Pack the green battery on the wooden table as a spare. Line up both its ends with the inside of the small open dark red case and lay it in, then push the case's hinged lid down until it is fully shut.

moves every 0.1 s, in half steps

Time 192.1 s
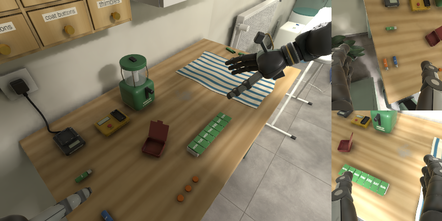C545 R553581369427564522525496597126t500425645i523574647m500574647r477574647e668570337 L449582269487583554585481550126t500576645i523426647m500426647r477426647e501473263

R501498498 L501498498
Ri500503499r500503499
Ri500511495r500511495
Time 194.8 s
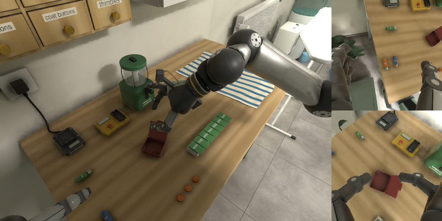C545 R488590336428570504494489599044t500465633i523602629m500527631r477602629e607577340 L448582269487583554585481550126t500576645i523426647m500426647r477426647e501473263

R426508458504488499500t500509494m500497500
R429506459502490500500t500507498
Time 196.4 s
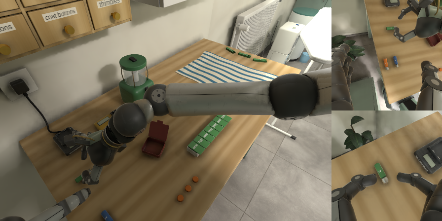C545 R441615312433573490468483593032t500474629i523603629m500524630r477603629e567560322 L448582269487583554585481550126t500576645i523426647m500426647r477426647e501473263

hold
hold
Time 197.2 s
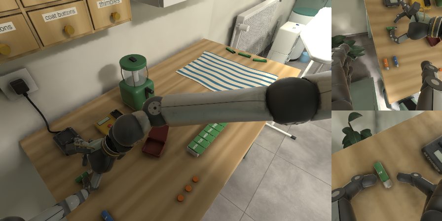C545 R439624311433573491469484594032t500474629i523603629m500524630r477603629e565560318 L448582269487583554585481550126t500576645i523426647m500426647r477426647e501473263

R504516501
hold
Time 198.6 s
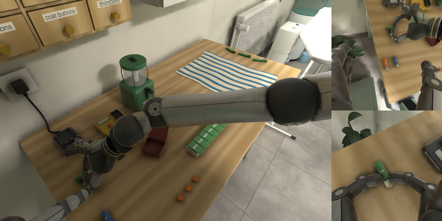C545 R439624311433573491470484594013t500482629i523603629m500513631r477603629e565560318 L448582269487583554585481550126t500576645i523426647m500426647r477426647e501473263

Rt500504500m500495500
Rt500504500m500495500
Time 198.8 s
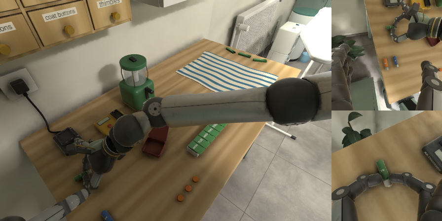C545 R439623311433573491470484594009t500483629i523603629m500510631r477603629e565560318 L448582269487583554585481550126t500576645i523426647m500426647r477426647e501473263

Rt500500499i500499501m500499499r500499501
Rt500501498i500496503m500496497r500496503
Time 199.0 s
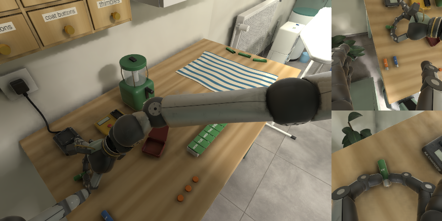C545 R439623311433573491470484594008t500484630i523603629m500510631r477603629e565560318 L448582269487583554585481550126t500576645i523426647m500426647r477426647e501473263

Ri500494505r500494505
R504496499t500504498i500494505m500495498r500494505
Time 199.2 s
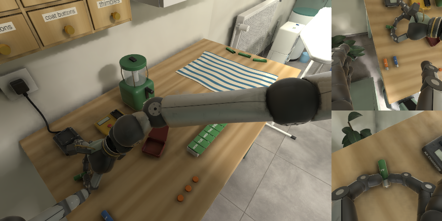C545 R439624311433573491470484594008t500483629i523599632m500509630r477599632e565560318 L448582269487583554585481550126t500576645i523426647m500426647r477426647e501473263

R506494499t500503499i500494505m500497499r500494505
R508494500i500494505r500494505
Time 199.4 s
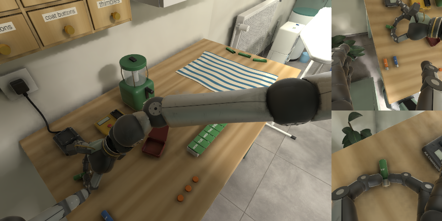C545 R439623311433573491470484594008t500484629i523595635m500509630r477595635e565560318 L448582269487583554585481550126t500576645i523426647m500426647r477426647e501473263

R506496501i500495504r500495504
Rt500503499i500498501m500496498r500498501
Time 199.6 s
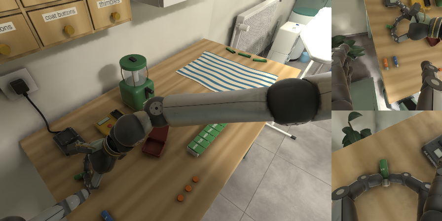C545 R440623311433573491470484594008t500484629i523593637m500509630r477593637e565561319 L448582269487583554585481550126t500576645i523426647m500426647r477426647e501473263

Ri500501499r500501499
R504494499i500501499r500501499
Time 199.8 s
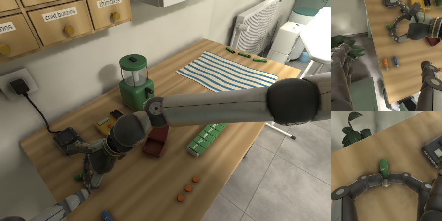C545 R439623311433573491470484594007t500484629i523593637m500509630r477593637e565561318 L448582269487583554585481550126t500576645i523426647m500426647r477426647e501473263

R504484499i500498501r500498501
R504470501e497490513
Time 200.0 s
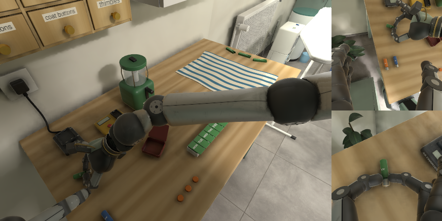C545 R440621311433573491470484594007t500484629i523591638m500509630r477591638e565561319 L448582269487583554585481550126t500576645i523426647m500426647r477426647e501473263

R509456502500504500500
R515444505500506500500i500497502r500497502
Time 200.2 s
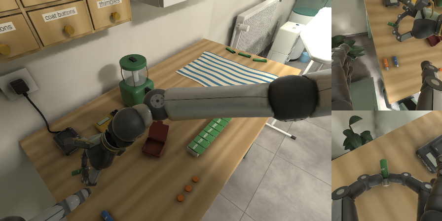C545 R440616311432573492471484594007t500484629i523590639m500509630r477590639e566561321 L448582269487583554585481550126t500576645i523426647m500426647r477426647e501473263

R531434509501510498500
R544428512501516496500
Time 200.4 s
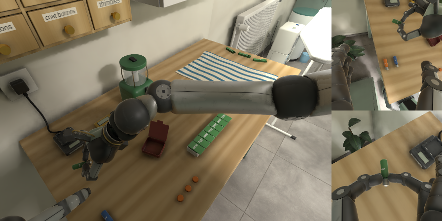C545 R444608312433574496476483596007t500484629i523588640m500509630r477588640e569562324 L448582269487583554585481550126t500576645i523426647m500426647r477426647e501473263

R564432520501520496500
R582444524501522496500t500503498i500498501m500495497r500498501e546532520
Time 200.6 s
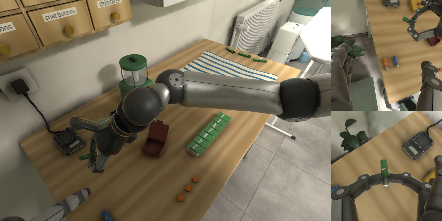C545 R452601315434575501483483597007t500484629i523588640m500509630r477588640e574566326 L448582269487583554585481550126t500576645i523426647m500426647r477426647e501473263

R595466529501524496500t500504498i500497502m500494497r500497502e555538514
R603486533501524496500i500495502m500493497r500495502e561544504
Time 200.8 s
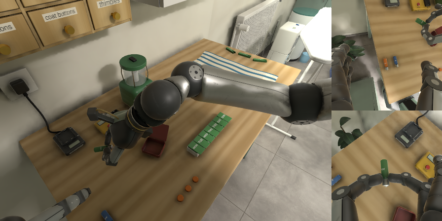C545 R462598318435576508492483598007t500484629i523586641m500509630r477586641e580570328 L448582269487583554585481550126t500576645i523426647m500426647r477426647e501473263

R604498533501522494500t500505497i500495503m500493496r500495503e562548493
R604500533501522494500i500495502m500492496r500495502e557548480
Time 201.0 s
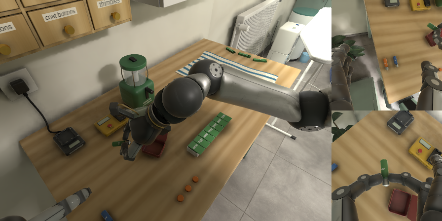C545 R471598321437576512498483599007t500484629i523583642m500509631r477583642e588576327 L448582269487583554585481550126t500576645i523426647m500426647r477426647e501473263

R606500530499522494500i500495502r500495502e555554454
R604502529499522494500t500506497m500491495e553558428
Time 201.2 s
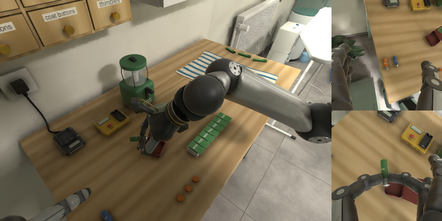C545 R485598325440578518508484598007t500484629i523579644m500509631r477579644e594582323 L448582269487583554585481550126t500576645i523426647m500426647r477426647e501473263

R597510526501522494500i500498501r500498501e551548430
R584518523501520494500e551538447
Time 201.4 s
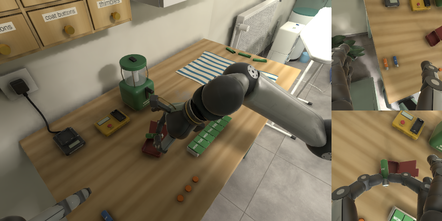C545 R493599328442578522514483598007t500484629i523579644m500509631r477579644e600587314 L448582269487583554585481550126t500576645i523426647m500426647r477426647e501473263

R564520520499516496500
R546518514500510498500
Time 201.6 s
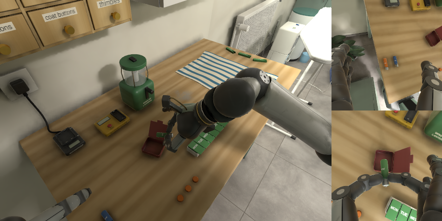C545 R500601330444579525519484597007t500484629i523578645m500509631r477578645e606591310 L448582269487583554585481550126t500576645i523426647m500426647r477426647e501473263

R524510507t500505497i500499500m500493496r500499500
R508504500500502498500t500504498i500501500m500495498r500501500
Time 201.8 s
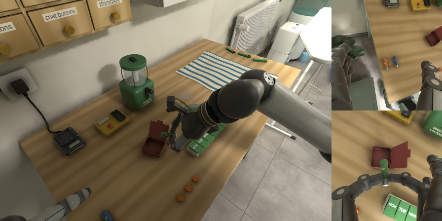C545 R503602331445579526521483596007t500484629i523578645m500509631r477578645e609591311 L448582269487583554585481550126t500576645i523426647m500426647r477426647e501473263

Rt500503498i500504498m500496498r500504498
Ri500507497r500507497
